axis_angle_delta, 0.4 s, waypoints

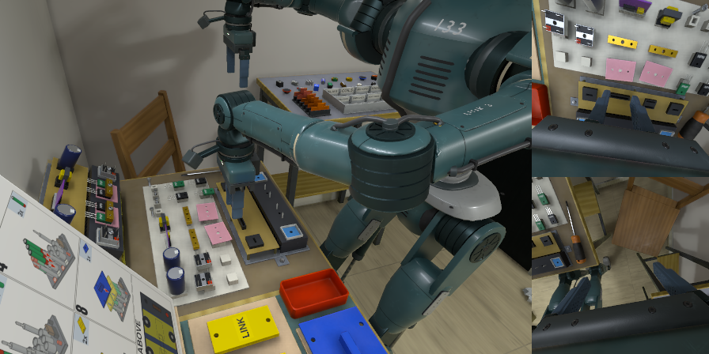R 333 -395 217, 0 0 -100, 0 -100 0, 110. L 446 -23 77, 0 0 -100, -3 -100 0, 36. Base. Camera 609 520 534, -32 -76 -56, -94 35 6

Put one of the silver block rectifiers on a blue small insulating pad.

left position: 8.7 11.8 -1.4; rotation: 0.32 0.06 -0.94 1.1
base: 0.0 0.0 0.0
